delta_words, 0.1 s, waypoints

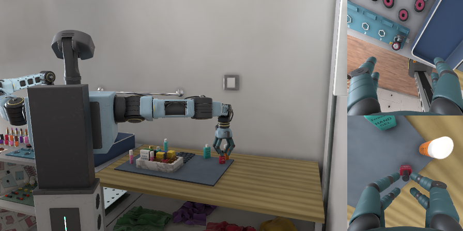R 246 522 1551, 0 100 0, 96 0 30, 19, tips 19 -17 131, 19 18 131, -19 18 131, -19 -18 131. L -683 344 1690, 0 100 0, 100 0 0, 112, tips 19 66 131, 19 -66 131, -19 -66 131, -19 66 131. Base. Camera 599, 0 20 98, 100 2 0

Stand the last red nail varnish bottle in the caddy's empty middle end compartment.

R down 1 ccw 1 close 9t500505500i500494500m500495500r500504500 L right 0 tipaway 0 B500500500
